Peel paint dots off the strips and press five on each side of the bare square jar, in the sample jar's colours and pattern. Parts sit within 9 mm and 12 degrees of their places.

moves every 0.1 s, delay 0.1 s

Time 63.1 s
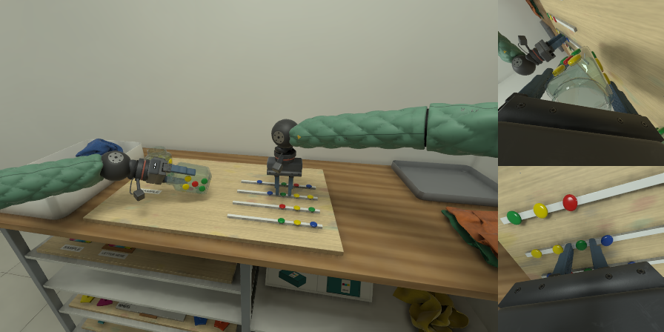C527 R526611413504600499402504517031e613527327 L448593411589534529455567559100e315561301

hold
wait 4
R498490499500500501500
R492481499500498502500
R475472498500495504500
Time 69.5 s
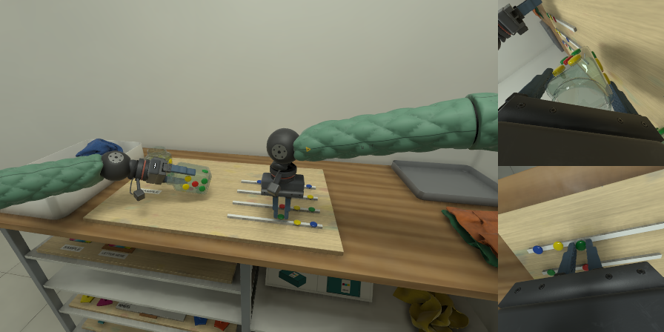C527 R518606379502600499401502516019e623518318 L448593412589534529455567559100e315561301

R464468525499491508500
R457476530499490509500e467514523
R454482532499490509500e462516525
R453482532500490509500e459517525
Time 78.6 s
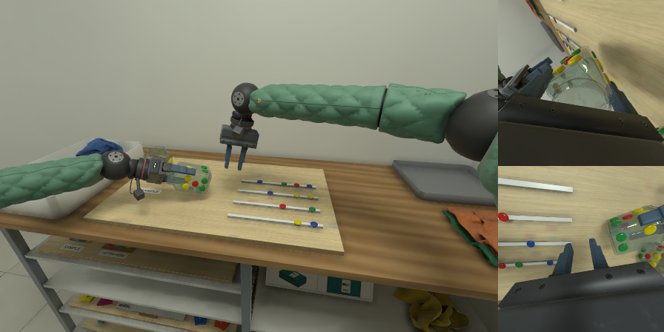C527 R486585410481598495403480489031e596526333 L448593411589534529455566560100e316561301

R556519499501509493500e524500491
R558521499501509493500
R556520499501508493500
R556520500500508492500
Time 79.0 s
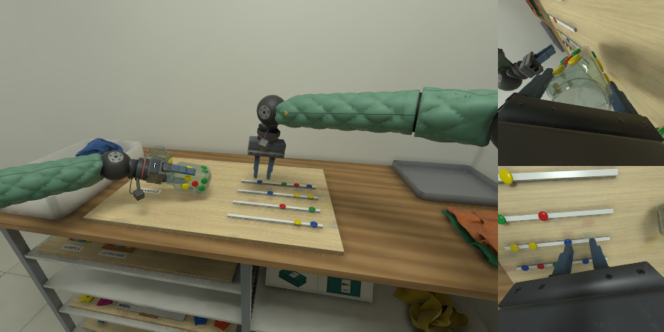C527 R509594410490600498400490502031e609524328 L448593411589534529455566560100e315561301

R556521500500509492500e518504492
R548522499501508493500
R541525499501507494500
R523521499
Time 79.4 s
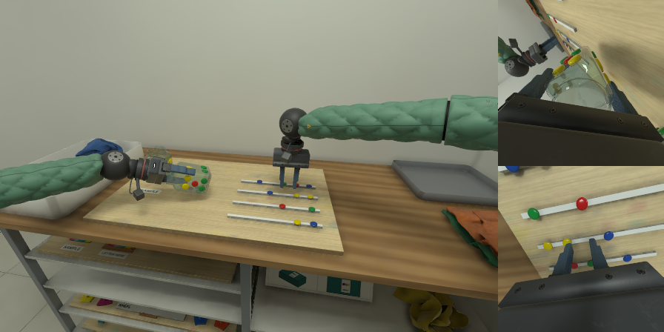C527 R531603411500600499401501514031e619525323 L448593411589534529455566560100e315561301

R510515499500502499500
R502508499
hold
hold
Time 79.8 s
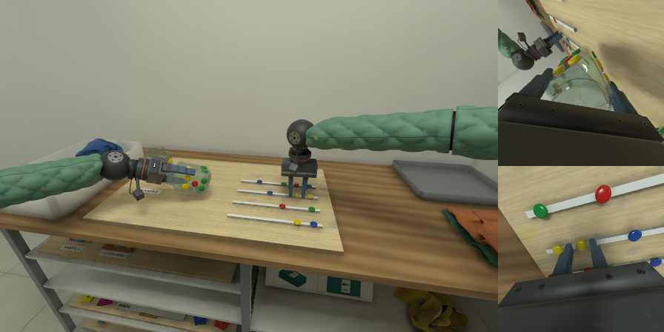C527 R537611411503600499402503518031e622528322 L447593411589534529455566560100e315561301

R500500499500500500469
hold
hold
hold
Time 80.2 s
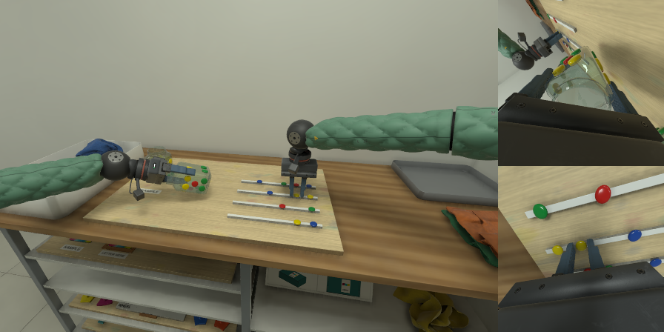C527 R537611411503600499402503518020e622528322 L448593412589534529455566560100e315561301

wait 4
R498490499
R492481499500498501500
R475473500500496503500e482495509
R459474501500493505500e474499514
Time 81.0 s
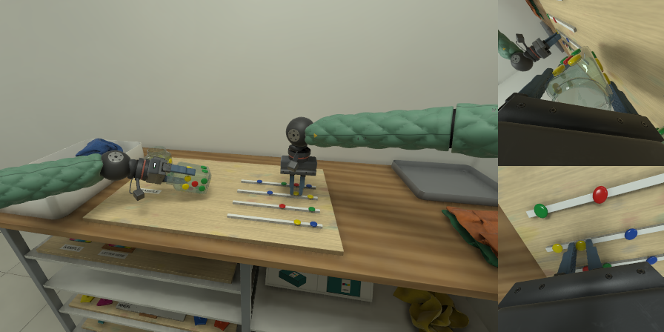C527 R535607411503600499401503517019e621526322 L448593411589535529455566560100e315561301

R446475502500492507500e467502518
R444479502499491507500e465507519
R442479502499491508500e463507519
R443480501500491508500e463510519
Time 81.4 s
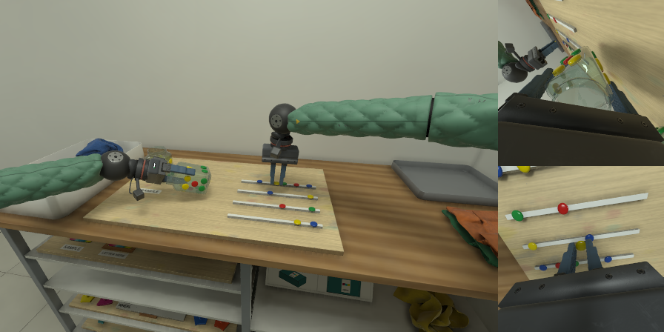C527 R516598412495600498400495506019e611525327 L448593411589534529455566560100e315561301

R442479501500491508500e461510518
R441479501500491508500
R443479501500492507500
R443479501499491507500
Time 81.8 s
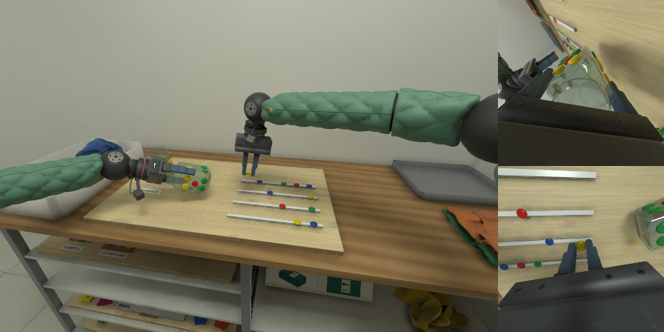C527 R492590413485599496401484493019e598526333 L448593411589534529455566560100e315561301

R443479501499491508500
R442480501500491508500e450511514
R443481500500491508500e449510512
R444483500500492507500e447510510
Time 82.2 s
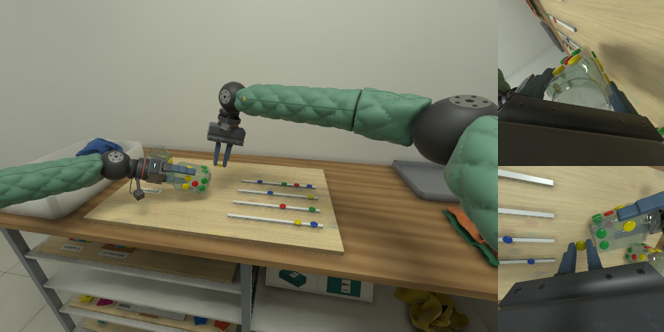C527 R469583414475597492405474482019e581529338 L448593411589534529455566560100e316561301

R453494498500493506500
R465505497500495505500
R480511497500497503500
R492510498
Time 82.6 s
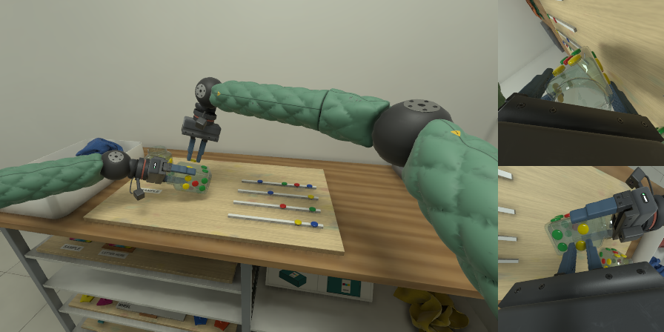C527 R449580414469594489410467472019e567532341 L448593411589534529455566560100e316561301

R498504498
R500501498
hold
R500500498500500501500
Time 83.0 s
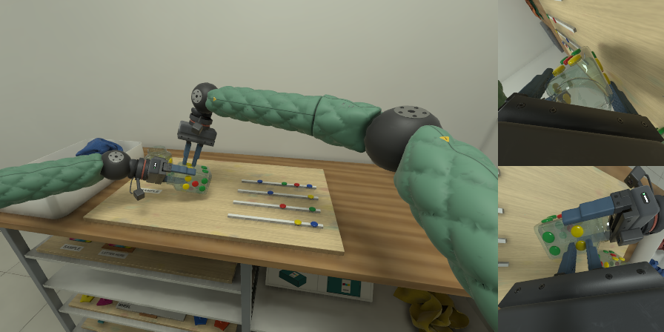C527 R447583414468594488410466471019e565534342 L448593411589535529455566560100e316561301

R501500498500500501510
R501500498500500500508
R501500498500500500500
hold
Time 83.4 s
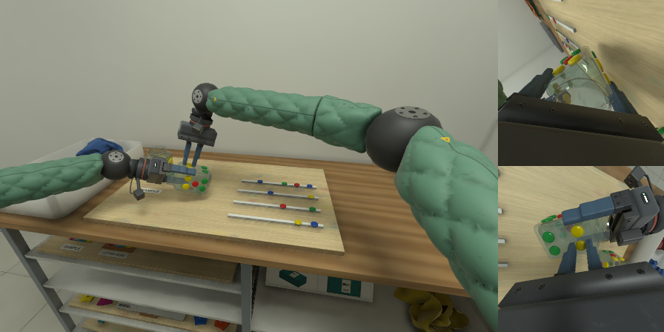C527 R447583414467594488411465471022e565535342 L448593411589535528455566560100e316561301

R500498498
R504491499
R511485499500501499500
R527486497501504497500
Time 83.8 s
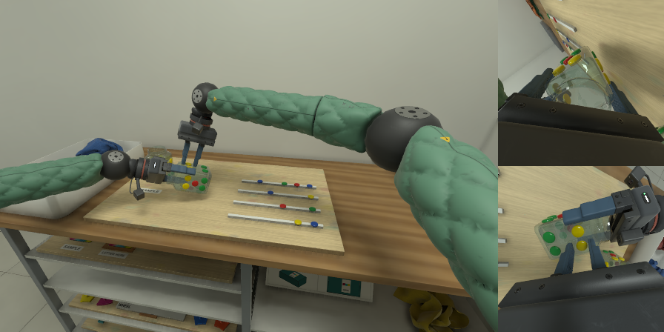C527 R448581414468594488411466471027e566533341 L448593411589534529455566560100e316561301

R541493492501507495504
R553504489501509493500e536490493
R555512487500510492500e537491491
R557516486500510492500e537493491
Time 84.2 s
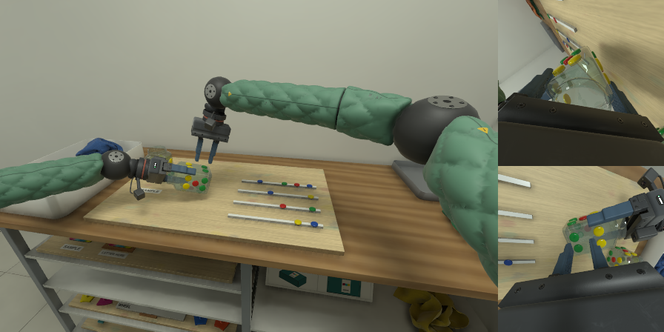C527 R464581412474596493406473480031e582527338 L448593411589534529455566560100e316561301

R558518485500510492500
R557519485501510492500
R556520484501510491500
R556522483500510491500e530497488
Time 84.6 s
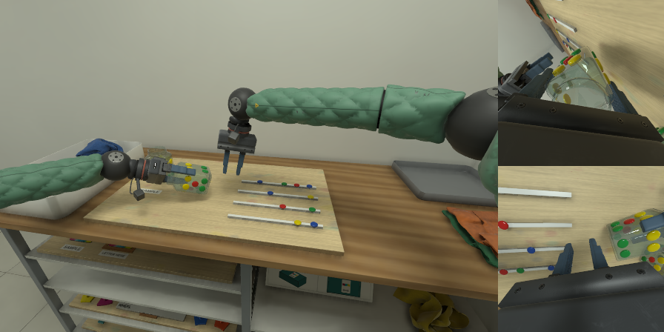C527 R484588407483598496402482492031e596525333 L448593411589534529455566560100e316561301

R554522483500510492500e527496488
R554523484501510492500
R552522484501509492500
R546525485500509492500
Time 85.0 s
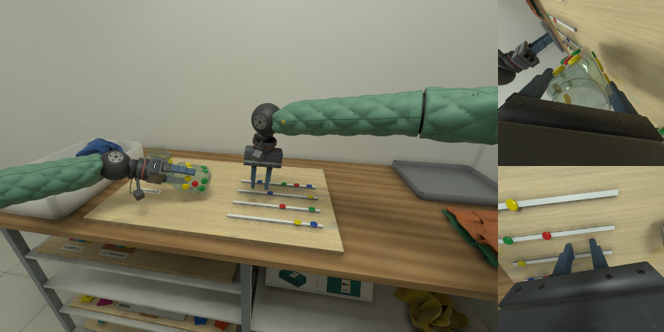C527 R509599400495600499400495508031e614521325 L448593411589534529455566560100e315561301

R539527488500508493500
R524523492500505496500e506507499
R510517496500502498500
R502508498
